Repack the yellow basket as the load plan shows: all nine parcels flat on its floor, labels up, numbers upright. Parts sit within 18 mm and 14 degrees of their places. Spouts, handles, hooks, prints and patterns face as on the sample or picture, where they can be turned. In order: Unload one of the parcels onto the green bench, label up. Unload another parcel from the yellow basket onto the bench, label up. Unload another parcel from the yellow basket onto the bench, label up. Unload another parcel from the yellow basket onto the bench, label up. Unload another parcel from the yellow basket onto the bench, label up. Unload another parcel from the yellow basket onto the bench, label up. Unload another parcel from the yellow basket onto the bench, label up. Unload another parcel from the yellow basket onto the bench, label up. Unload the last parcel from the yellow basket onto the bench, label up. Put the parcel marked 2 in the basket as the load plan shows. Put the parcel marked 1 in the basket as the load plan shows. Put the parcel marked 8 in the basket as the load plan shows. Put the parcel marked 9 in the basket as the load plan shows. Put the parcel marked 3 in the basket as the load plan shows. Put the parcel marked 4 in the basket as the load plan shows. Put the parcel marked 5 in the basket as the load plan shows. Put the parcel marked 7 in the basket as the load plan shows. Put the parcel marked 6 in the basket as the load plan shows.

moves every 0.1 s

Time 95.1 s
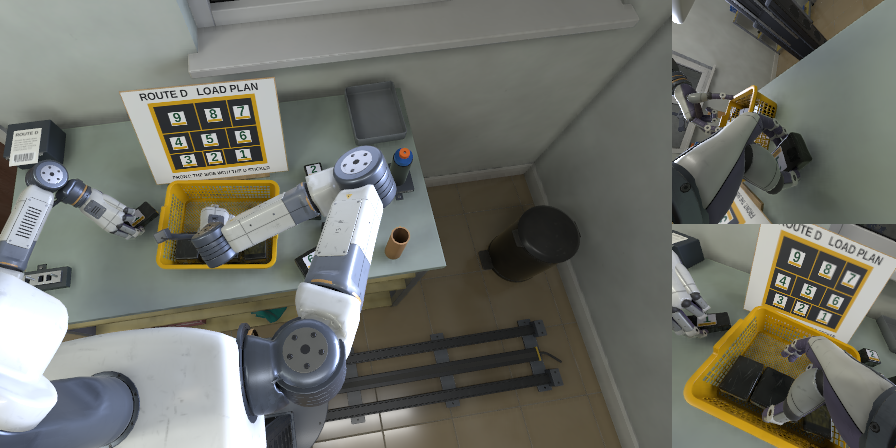C569 R423736334468594490496509600084t515497625i524597625m506596625r490541566l478539559e516664337 L365752348523595523429501570043t516483625i524425625m507425625r490457556l478459551e332700278

L500516500
L500506500
L500502500
R500500500
hold
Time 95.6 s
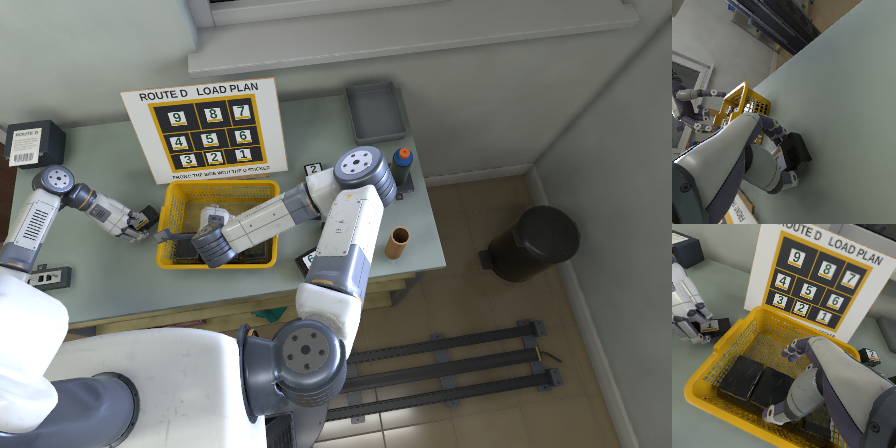C569 R423736334468594490496509600084t515497625i524597625m506596625r490541566l478539559e516664337 L366758348523595523429500570043t516483624i524425625m507425625r490457556l478459551e333701278

R500502501 Lt502480496i499510498m499510498
R500509501 L500501500t501493499i499504499m500503499
R500518500499500500500 Lt500501500i500499500m500499500
R499526500 L500500500t500503500i500497500m500497500
R499531500e496516496 L500498500500500500500t500505500i500495500m500495500
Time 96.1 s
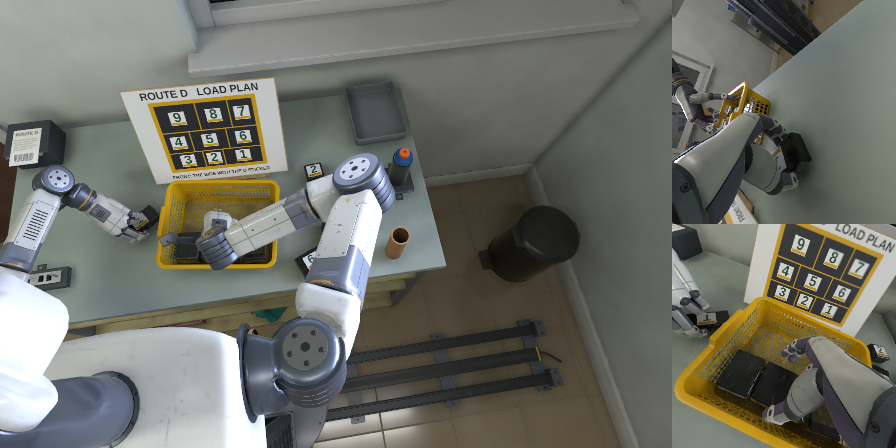C569 R423744334468594489496510599084t515497625i524597625m506596625r490541566l478539559e516669335 L366758348523595523429500570048t515486624i524423625m507422625r490457556l478459551e333701278

R500528500e495514496 L500491500t500507500i500491500m500491500r500502504l500500503
R500523500e497513496 L500482500t500505500i500494500m500494500l500501503
R500518500e498510497 L500471500t500502500r500502507l501502506
R501514500e498507498 L500465501r500500504l500501504
R501508500 L500468501r500500502
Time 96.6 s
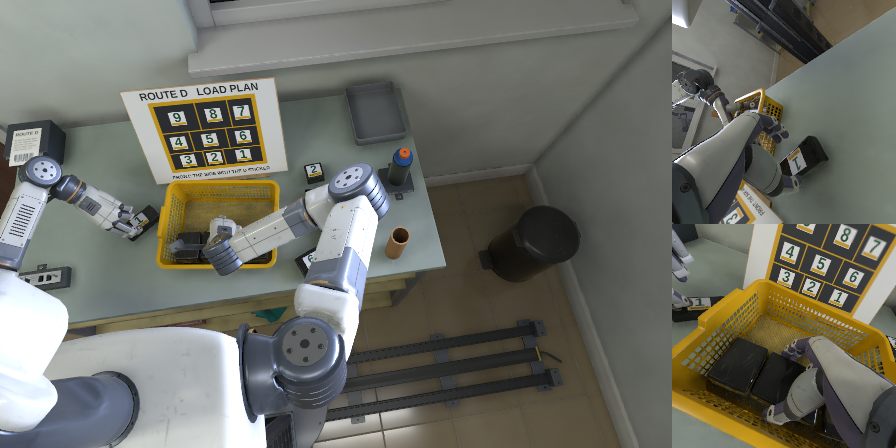C569 R423755334468594489496510599084t515497625i524597625m506596625r490541566l478539559e514675334 L366745348523595523429500570060t515491624i524416625m507416625r490459562l478460557e330698278

R500503499 L500478500r500500502l500500502
L500488500r500500502
L500496500
Lr500500502l501500501
hold
Rt500504500i500494500m500495500 L500500500t500506500i499494500m500494500
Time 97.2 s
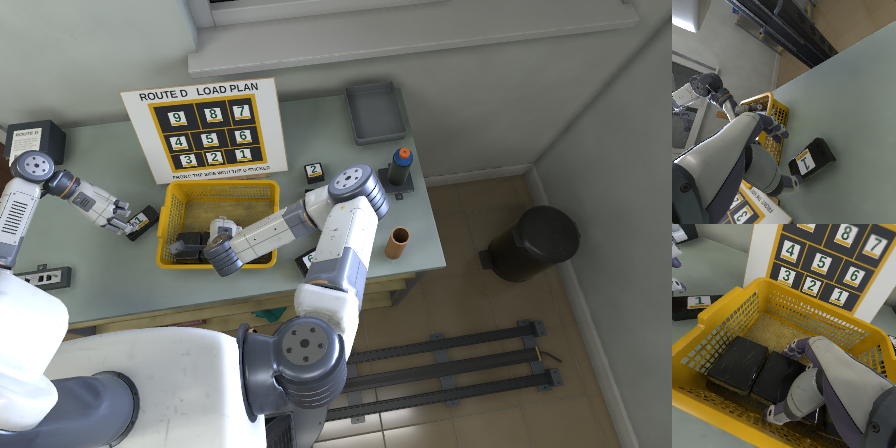C569 R423755334468594489496510599084t515498625i524596625m506596626r490541566l478539559e514675334 L366741348523595523429500570060t515491624i524416625m507416625r490459565l479460559e328697278

L502497500499499497500t500517500i499482500m500482500r500501501l500501501
Rt500504500i500494500m500495500 L504493500499498494500t500519499i500480499m500479500
Rt500504500i500494500m500495500 L506490499498497491500t500515498
Rt500499500i500499500m500495500 L507487498498496489500
Rt500501500i499499500m500500499 L508485498498496487500i500498500
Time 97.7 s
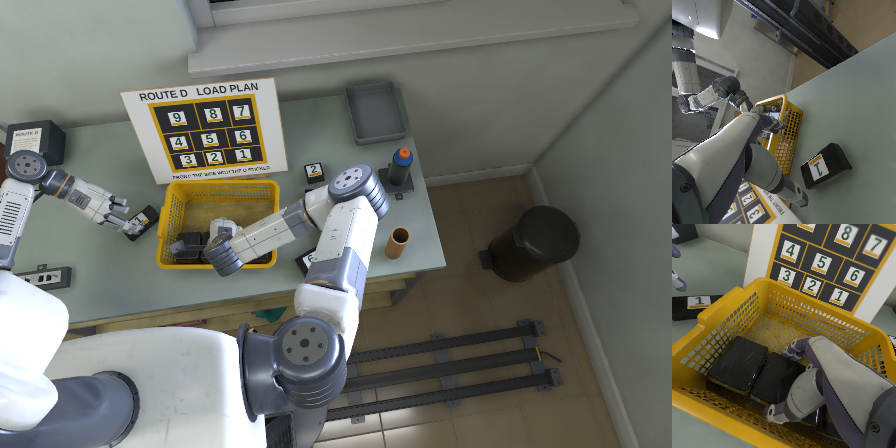C569 R423755334468594489496510599075t515500624i524590625m506589626r490541566l478539559e514675334 L369736347535591522426513566096t515512623i524395624m507394625r490460566l478461560e329698277

Rt500512501i499495501m500497500r500500499l501500499 L509484498498496486500
Rt501523500i499489500m500492499r500500497l501500497 L510484499497495485500
R500498501t501528499i499486500m500487499 L509485499497495485500
R500488501i499485499r500500497 L509485498497496486500
R499476500t502526498m499487498r500500497l500500498 L509484498498496486500
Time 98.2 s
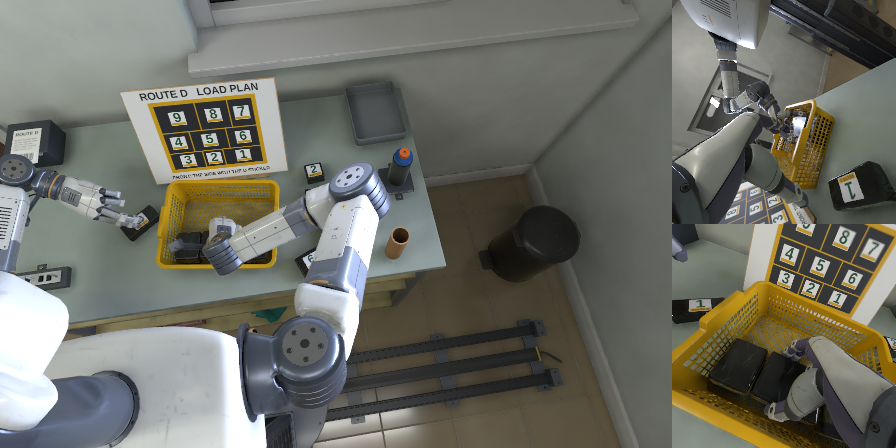C569 R423752334468594489496510599071t515503625i524589625m507589625r490540562l479540557e514674334 L374727347556580521427535559096t515512623i524394624m507394625r490460566l478461560e330701275

R499462500499501500500l501500498e505478507 L510485498498495486500
R500454501498501501500r500500497l501501498e507471508 L510485498497495485500
R500454506494502504500i499485500r500500497l500501498e512469505 L510485498497495485500
R499460510489504506500 L510485498498495485500
R498467512485505508500r500501497l500500498 L510485498498496486500
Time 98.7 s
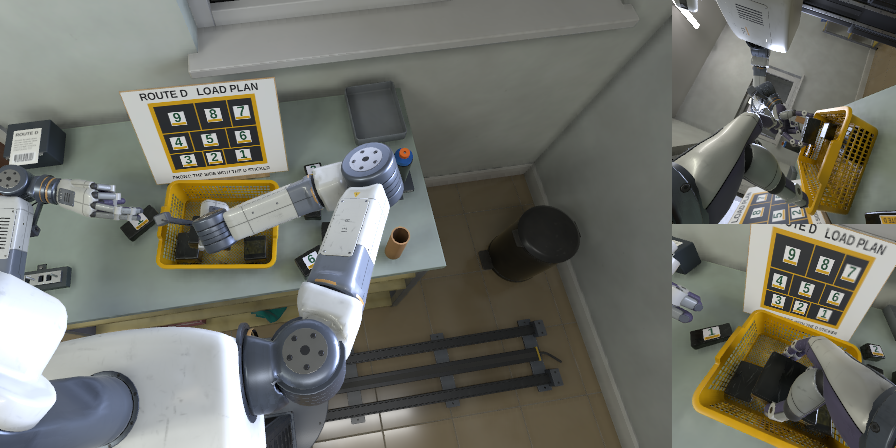C569 R423732336463591483499519598071t515503625i523589625m506589625r490540559l479541553e519661336 L380719346572565524433554552096t515512623i524394624m507394625r490460566l478461560e333705271

R498474512484506509500 L510485498497496486500
R498478513484506509500l500501498 L510485498497495486500
R498479513484506509500 L510485498497495485500
R498478513484506509500t501526498r499501499 L510486498498495485500e508510490
R498478513483506509500 L510486498498495486500
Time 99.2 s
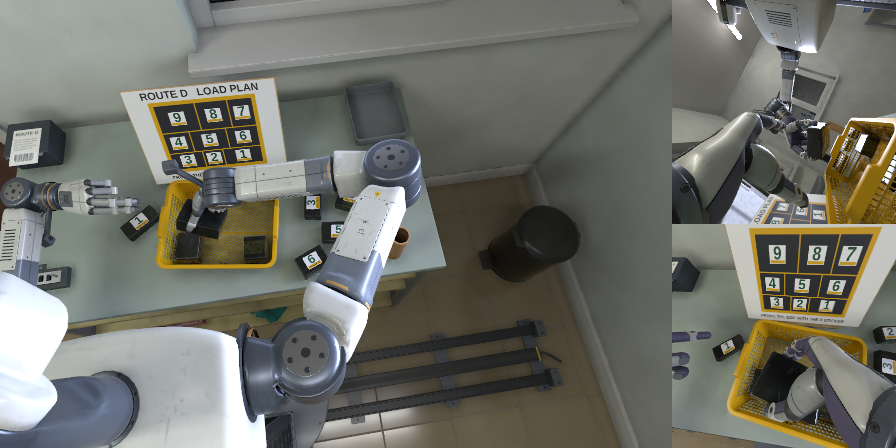C569 R421719342446576463504547588071t515504625i523589625m506589625r490542556l478541551e527656334 L385710345584546528446572544096t515512623i524394624m507394625r490460566l478461560e338711266

R498478513483506509500 L511485498498496486500
R498479512484506509500 L511485498497496485500
R498479512484506509500e508496497 L511486497497495486500
R498480511484506509500 L511485497498495486500
R498479512484506509500 L511485497498495485500
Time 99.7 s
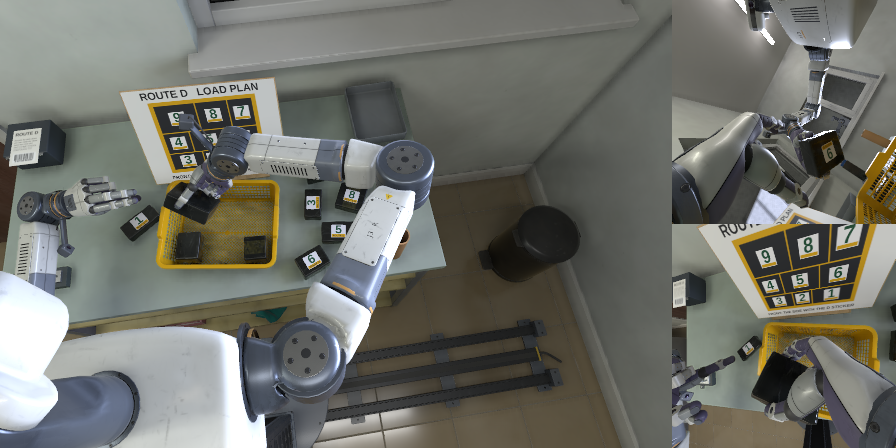C569 R419706348429550449503573568070t515504625i523589625m506589625r490542556l478542551e532654333 L392701344591522534465587536096t515512623i524394624m507394625r490460566l478461560e344717261

R498479512484506509500 L511485498497495485500
R498480511484506508500 L512486498497496486500
R498480511483506509500 L511486498498496486500
R497479510483506509500 L511486497498495486500
R497480510484506509500 L512485498498495486500e521509488
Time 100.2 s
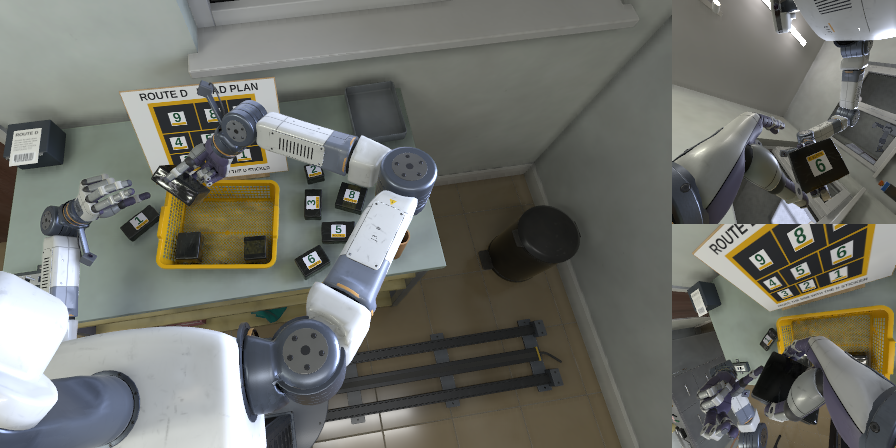C569 R417694354418522447496590543070t515504625i523589625m506589625r490542556l478542551e533657332 L398692343591501542486595529096t515512623i524394624m507394625r490460566l478461560e356723255

R497480510484506509500 L518486501498496487500e522507493
R497481510485506508500 L522488505498497489500
R498483509488505507500 L522492508499498494500
R499489506491503505500 L518496508
R499495503495502503500 L510499505
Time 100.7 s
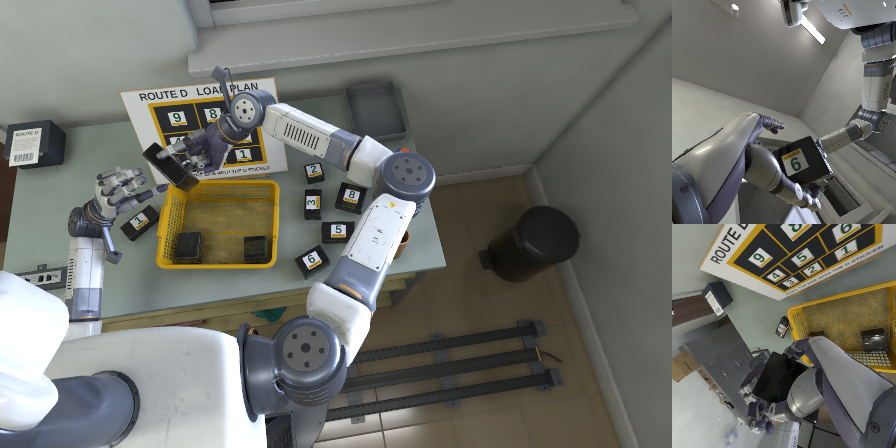C569 R416685358412501452488596524070t515504625i523589625m506589625r490542556l478542551e532661331 L407687346589490545497596527096t515512623i524394624m507394625r490460566l478461560e366725254

hold
hold
hold
hold
R501500500
hold
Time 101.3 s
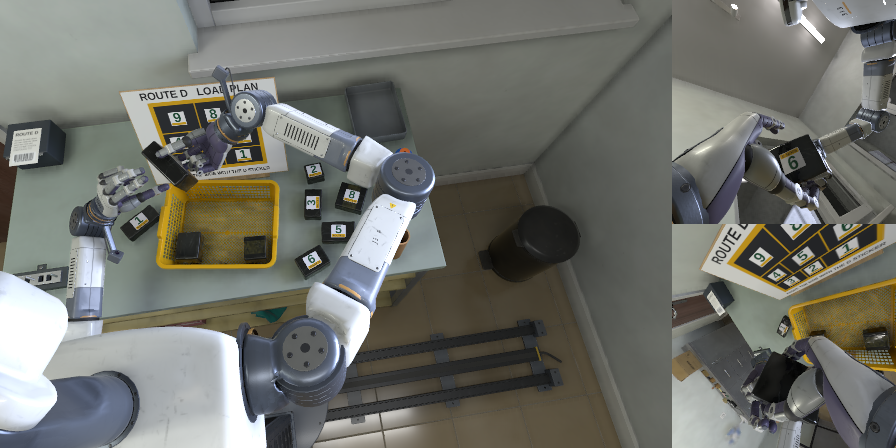C569 R415685358412499452487597523070t515504625i523589625m506589625r490542556l478542551e532661331 L408687346589490545497596528096t515512623i524394624m507394625r490460566l478461560e366725255

hold
hold
L511498505t500495501i500508501m500505500
L522497510499499500500
R501500500 L524497511t500494501i500507500m500505500
L519498509t500493500i500505500m500505500
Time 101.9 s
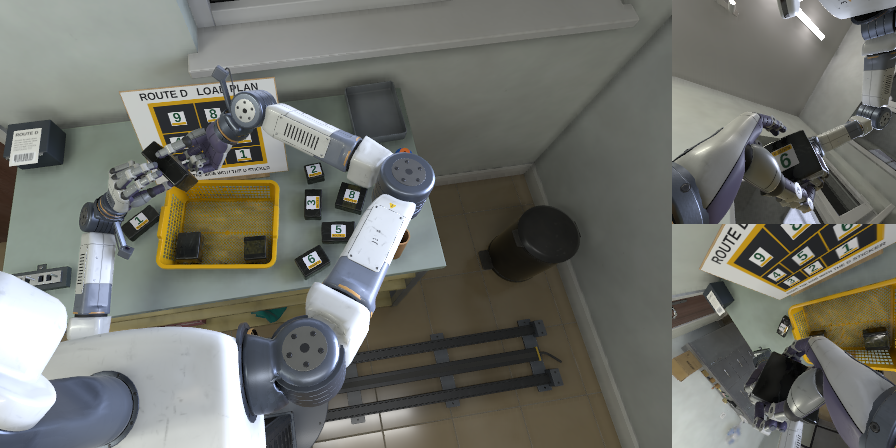C569 R415685358412500452487597523070t515504625i523589625m506589625r490542556l478542551e532661331 L415686349588491546497596527092t515507624i524402625m507399625r490460566l478461560e370726258

L509499504t500494500i500506500m500505500
L502500501t500495500i500506500m500505500
Lt499494500i500506500m500505500
L500500500t500494500i500506500m500505500
Lt500494500i500506500m500505500
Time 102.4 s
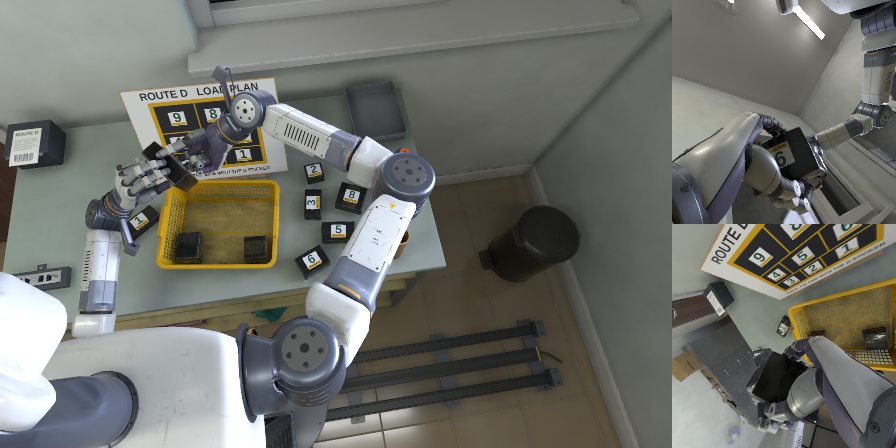C569 R415685358412500452487597523070t515504625i523589625m506589625r490542556l478542551e532661331 L417686351588490546497596527075t515498624i524410625m507406625r490460566l478461560e371725259

Lt500499500i500501500m500505500
Lm500505500
Lm500505500
Lt500488501i499506501m500504500r500500499l501499499
Lt501478499i499511500m500508499r500500497l501500497
Lt502469498i499515500m500512499
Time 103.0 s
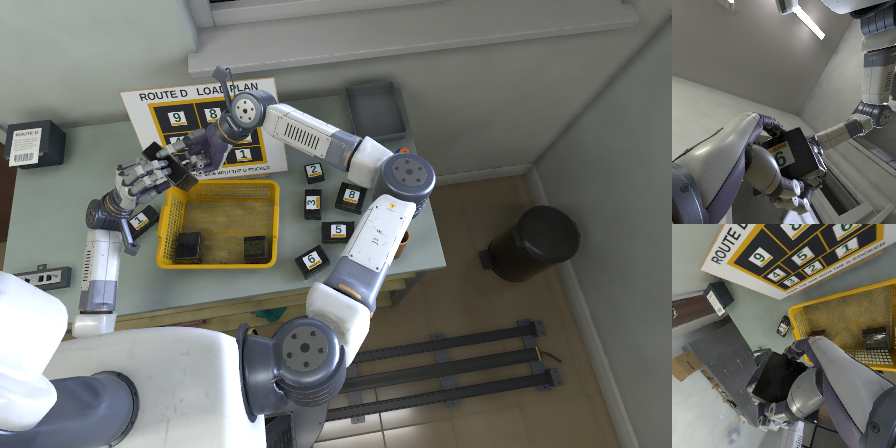C569 R416685358412500452487597523070t514504625i523589625m506590625r490542556l478542551e532661331 L417686351588491546496596527071t515497624i524411625m507411625r490460564l479461558e371725259

Lr500500497l501500497
Li499516499m499513498r500500497l501499497
Lr500500497
Rt501519499i500489500m500490499r500501500 Lt501471497r500500497l500500498
R500498500t500507500i500496500m500497500 L500499500r500500497l500500498
R500497500t500499500i500501500m500501500r500499500 L500497500
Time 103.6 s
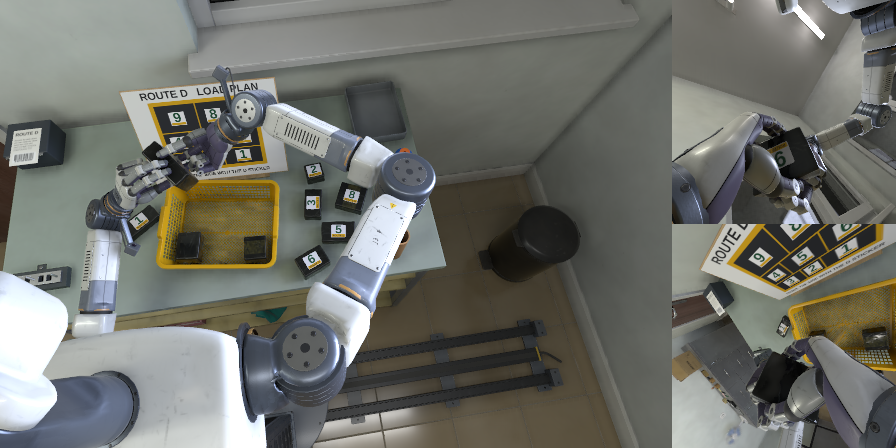C569 R416684358412500452487597523072t514503624i524590625m506590625r490543556l478542551e532661331 L417686351588491546496596527070t514496624i524412625m506411625r490460559l479460553e371725259

R500496500t500497500i500503500m500503500r500499500 L500497500
R502497501t500495500i500505500m500505500 L498497499r500499498l500499498
R511499505t501490500i500508501m500511500r500500503l500500503 L489500495500501501500e489500496
R520502508501499498500t501492500i500507500m500509500r500499503l500499503 L480504490499502503500e480499492
R521508504506495494500i500505500m500505500r500499507l501498506 L476509490498504508500r499499499l500499499e470495494
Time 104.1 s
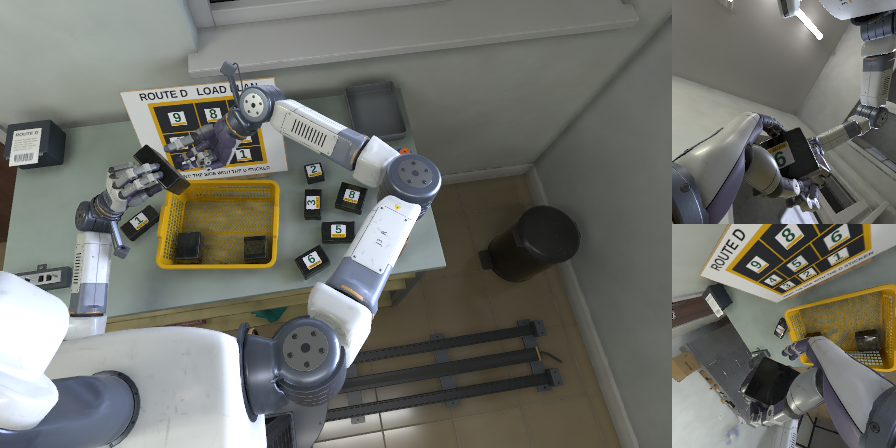C569 R421684360413502451489596524093t515492624i524599626m506601625r490541559l478541554e534660330 L412686348589494544494596526070t514496624i524412625m506411625r491459557l479459551e367725257

R516513497510492491500 L476513491497506513500
R512517492512491489500l500500503 L477516493496508516500
R510518490513491488500r500500502l500500502 L478516493496508518500r500498499
R510517490513491488500r500500502 L480516493496508518500
R510518490513490488500r500500502 L480516493496508517500
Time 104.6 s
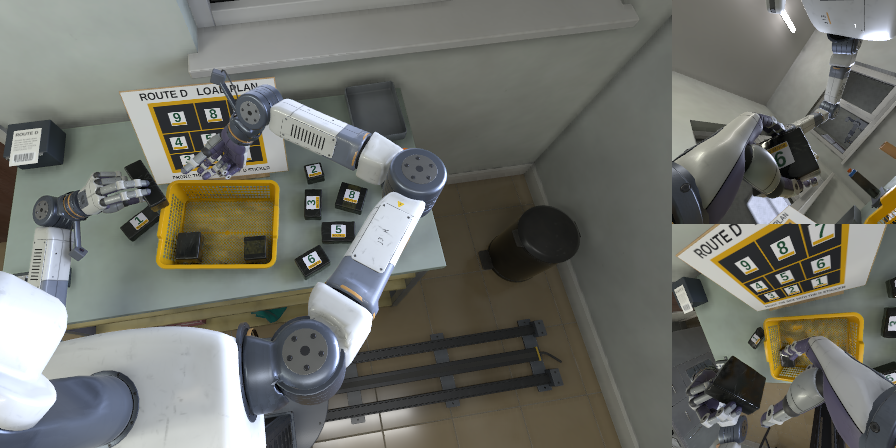C569 R428694356425531442502590544094t515492624i524601626m506601625r490540565l478540559e536656330 L400696343592524531468592521070t515497624i524412625m506411625r490457556l478459551e348719257

R510518490513490488500l500500501e498488503 L480516493495508517500
R509518489513491488500 L479516494495508518500
R509517489512491489500 L480517493496508517500
R510517489512490488500 L480517493496508517500
R509517489513491488500 L481516493496508517500
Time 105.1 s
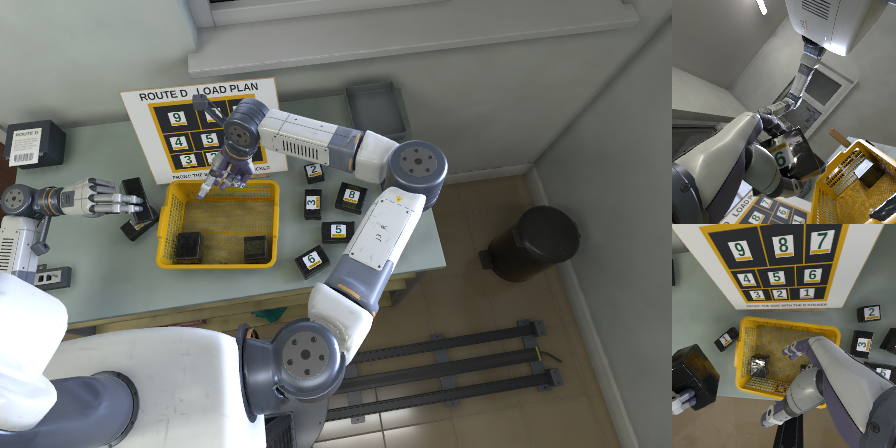C569 R433703351442556440509577563094t515492624i524601626m506601625r490540566l478540559e536651331 L390705340584551517446582520070t515497624i524412625m506411625r490457556l478459551e335711260

R509518488513491488500 L481516494496508518500e479480509
R509518488512491488500 L481517493496508518500
R509518488512490488500 L481517493496508518500
R508518488513490489500 L481517493496508517500
R509518488513491489500 L482517494495508517500
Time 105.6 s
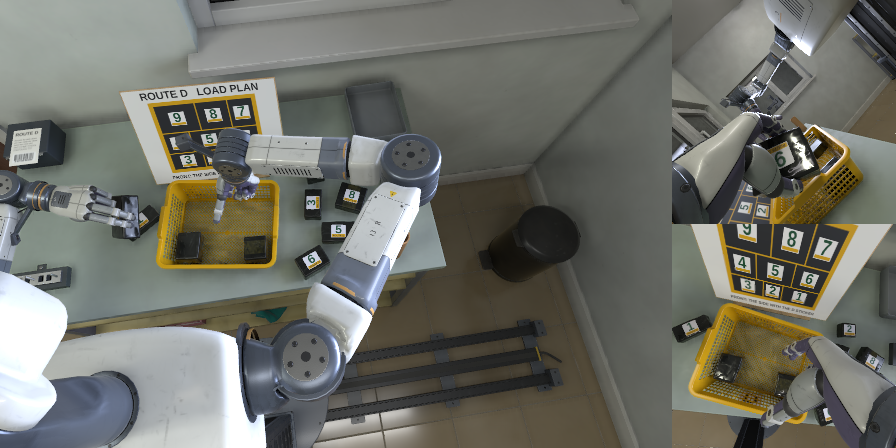C569 R439715345469581450511556582094t515492624i524601626m506601625r490540566l478540559e533649332 L378716335563578500425561524070t514496624i524412625m506411625r490457556l478459551e326702265

R509518488513491488500 L482517493495508517500
R509518488513491488500 L482517493496508518500
R509519488512491488500e488499506 L482517493496508517500
R509519487512491488500e485499507 L482517493496508517500
R509519487513490488500 L482518493496508517500e490484510
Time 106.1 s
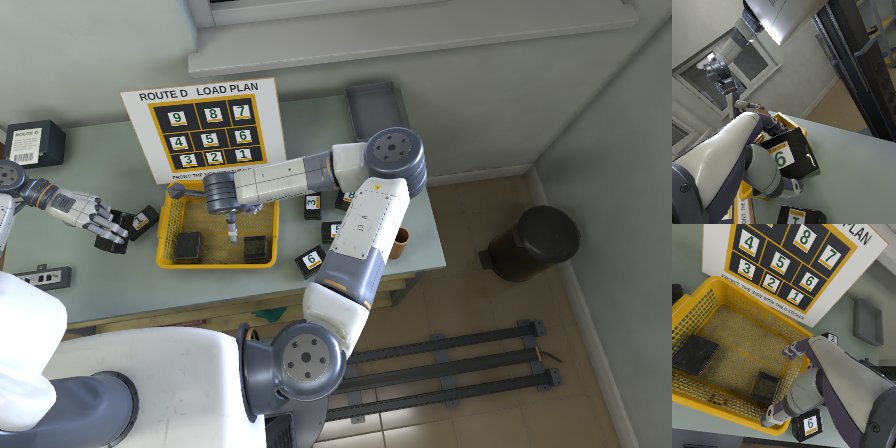C569 R445724340492593465507535593094t515492624i524601626m506601625r490540566l478540559e528648335 L369725331538592486414540531070t514496624i524412625m506411625r490457556l478459551e323696269

R509519487513490489500 L482518494496508518500e489482510
R509519487512491489500 L482518494496508518500e490480511
R508519487512492489500 L483519493496508517500e494484510
R507516490510493490500 L482518493496508517500e495484510
R505511493507495493500 L483520492496508517500e498489510
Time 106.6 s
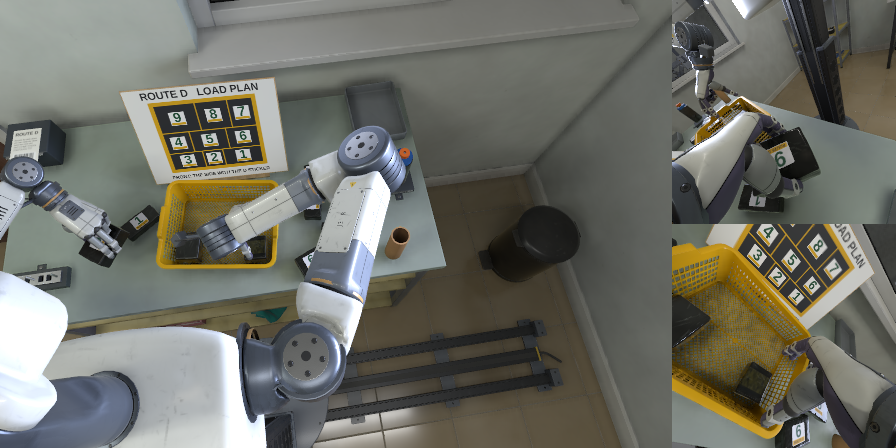C569 R450735334516598489495512599094t515492624i524601626m506601625r490540566l478540559e518652338 L357737327501597475411512543070t514496624i524412625m506411625r490457556l478459551e318687275

R503506496503497496500 L485526493496507515500e502496508
L488532494497506512500
L493534497499504508500
L498532499500501503500
L500523500
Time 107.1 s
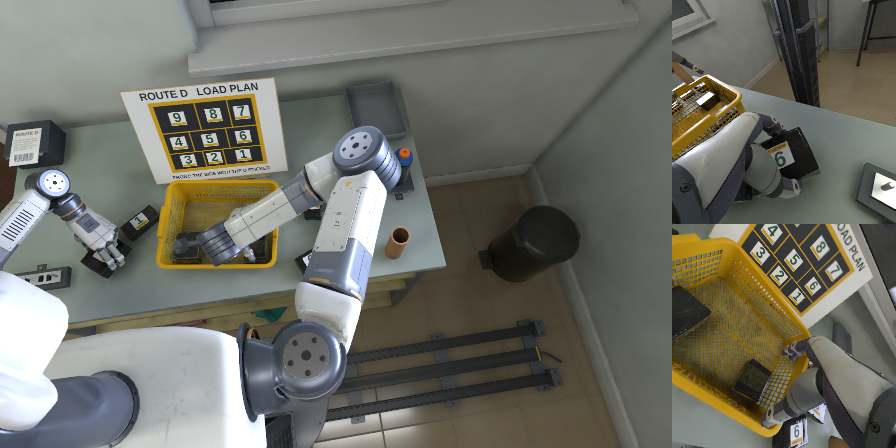C569 R451735333519598490494511599094t515492624i524601626m506601625r490540566l478540559e516653339 L352753324485595472413501549070t514496624i524412625m506411625r490457556l478459551e321688278

L501514500500500500500
L500506500
hold
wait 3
R499500500
hold
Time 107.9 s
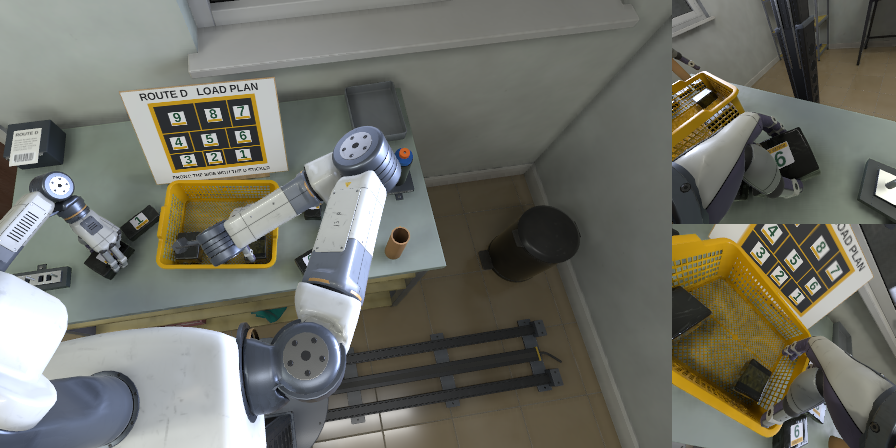C569 R451735333518598490494511599094t515492624i524601626m506601625r490540566l478540559e516653339 L352755324485595472413501549070t514496624i524412625m506411625r490457556l478459551e322690278

hold
hold
R500509500t500505500i500490500m500495500 Lt501485500i499508500m500506500
R500520500 L501499500t501500500i500501500m500501500
R500529500501499501500t500504500i500497499m500495500 L501498500t500502500i500498500m500498500
R500533500t500504500i500499499m500495500e495519498 L500497500t500504500i500496500m500496500
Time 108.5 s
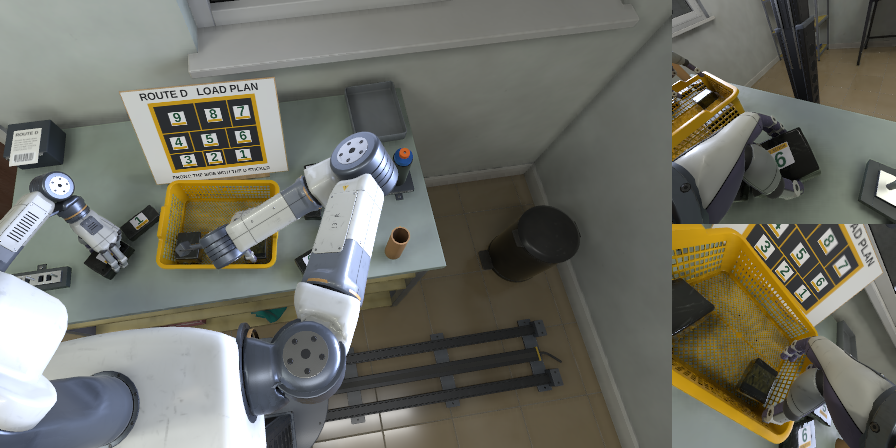C569 R451741333518598490494511599082t515497625i524592626m506597625r490540566l478540559e515658338 L352755324485595472413501549072t515498624i523411625m506411625r490457556l478459551e322690278

R501531499t500505500m500495500e494517498 L499490500t500509500i500489500m500489500r500501502l500501501
R500524500t500501500i500499500m500499500 L500482500r500503503l500502505
R500519500t500507501i500496501m500496500r500500499l501500499 L500472500t500505500m500494500r500502506l500501504
R500515500t499500500i500499500m501500500r500500501l501499500 L499466500t501500500r500501504l500501503e488484499
R500509500t500506500i500496500m500497500r500500499l501500500 L500469500t500499500l501501504e488481501
